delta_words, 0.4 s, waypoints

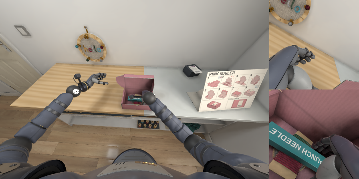R 73 608 397, 0 100 3, 7 -3 100, 84, tips 15 -3 125, 21 96 126, 4 96 125, -12 97 122, -27 95 107. L -219 466 495, 88 34 32, 34 0 -94, 84, tips 15 3 125, 21 -96 126, 4 -96 125, -13 -97 122, -27 -97 106. Base. Head 0 50. Camera 632, 0 77 64, 100 0 0

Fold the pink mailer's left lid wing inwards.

R right 1 down 13 tipnear 1t500500500i500500500m500500500r500500500l500501500 L up 1t500500500i500500500m500500500r500501500 B500500500 E501500
